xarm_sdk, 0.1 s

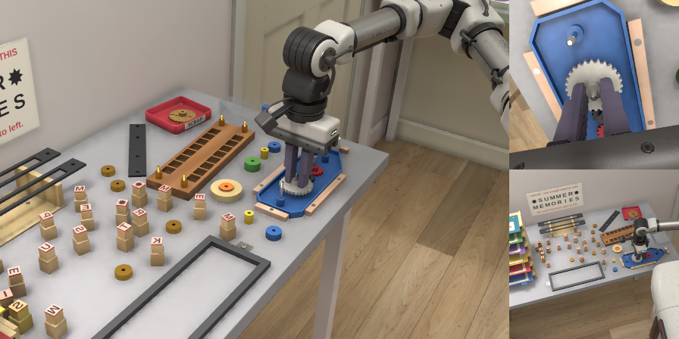R 586 156 30, 0 0 -100, 99 13 0, 15. Camera 60 888 602, 55 -65 -53, -74 -67 5
arm.set_servo_cartesian([586.0, 156.4, 29.7, 179.9, -0.1, 97.4])
arm.set_gripper_position(113)

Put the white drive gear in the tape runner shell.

arm.set_servo_cartesian([586.0, 156.4, 23.5, 179.9, -0.1, 97.4])
arm.set_gripper_position(74)
